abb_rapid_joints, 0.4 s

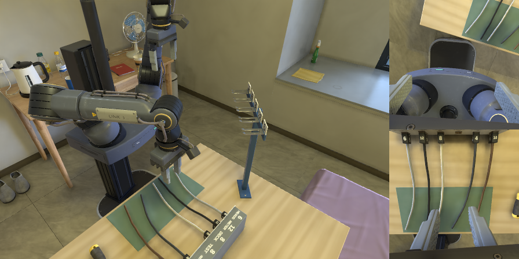R joints 35 39 57 73 -51 91 27, 529 -302 311, -1 0 -100, -13 -99 0, 38. L joints -52 17 1 74 -13 105 52, 309 2 512, 0 0 -100, 0 -100 0, 110. Torso joints 554. Base. Camera 827 -691 858, -39 69 -61, 87 49 0
T_ROB_R: MoveAbsJ [34.6,39.0,56.8,72.8,-50.9,91.3,27.0], vmax, fine, tool0;
T_ROB_R: g_MoveTo 37.6;
T_ROB_L: MoveAbsJ [-52.1,16.8,1.2,74.3,-12.6,104.9,51.8], vmax, fine, tool0;
T_ROB_L: g_MoveTo 110.0;
Set_torso [554.1];
Set_base [0.0,0.0,0.0];

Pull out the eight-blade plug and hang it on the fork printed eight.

T_ROB_R: MoveAbsJ [28.4,53.0,51.7,62.2,-58.7,87.1,28.5], vmax, fine, tool0;
T_ROB_L: MoveAbsJ [-52.1,16.8,1.2,74.4,-12.6,104.8,51.8], vmax, fine, tool0;
